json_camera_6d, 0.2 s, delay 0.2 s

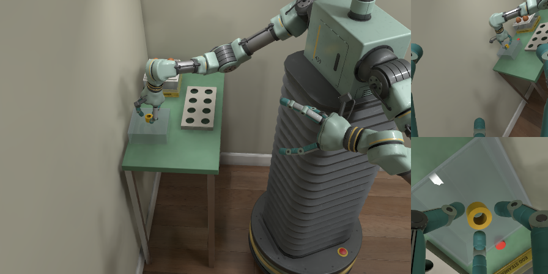R -229 -88 1682, -23 66 71, -38 -73 56, 43, tips 0 -30 146, 26 15 146, -25 15 147. L 226 -41 1071, -76 -28 59, 65 -42 64, 142, tips 0 82 147, 71 -41 147, -71 -41 147. Base. Camera 1217, -1 -70 -71
{"right": {"position": [-0.229, -0.088, 1.682], "rotation": [-0.897, 0.141, -0.420, -0.379, -0.734, 0.563], "gripper": 0.043, "thumb": [0.000, -0.030, 0.146], "index": [0.026, 0.015, 0.146], "middle": [-0.025, 0.015, 0.147]}, "left": {"position": [0.226, -0.041, 1.071], "rotation": [-0.068, -0.865, -0.498, 0.647, -0.418, 0.638], "gripper": 0.142, "thumb": [0.000, 0.082, 0.147], "index": [0.071, -0.041, 0.147], "middle": [-0.071, -0.041, 0.147]}, "base": [0.000, 0.000, 0.000]}

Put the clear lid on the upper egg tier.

{"right": {"position": [-0.229, -0.084, 1.687], "rotation": [-0.897, 0.142, -0.418, -0.378, -0.735, 0.562], "gripper": 0.041, "thumb": [0.000, -0.028, 0.146], "index": [0.024, 0.014, 0.146], "middle": [-0.023, 0.013, 0.147]}, "left": {"position": [0.227, -0.041, 1.071], "rotation": [-0.067, -0.865, -0.497, 0.646, -0.417, 0.639], "gripper": 0.142, "thumb": [0.000, 0.082, 0.147], "index": [0.071, -0.041, 0.147], "middle": [-0.071, -0.041, 0.147]}, "base": [0.000, 0.000, 0.000]}
